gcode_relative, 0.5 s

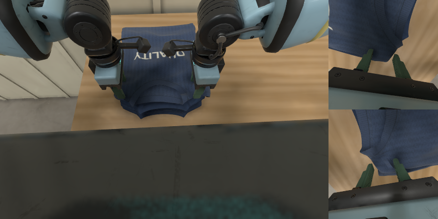R 410 -110 920, 1 -1 -100, 100 0 1, 50. L 417 112 924, 1 0 -100, -100 0 -1, 50. Base. Head -3 66. Camera 168 -3 1301, 41 -2 -91, -5 -100 0

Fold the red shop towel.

T1 G91 G1 X-2.0 Y0.2 Z52.6
T2 G91 G1 X-2.9 Y-0.8 Z51.5
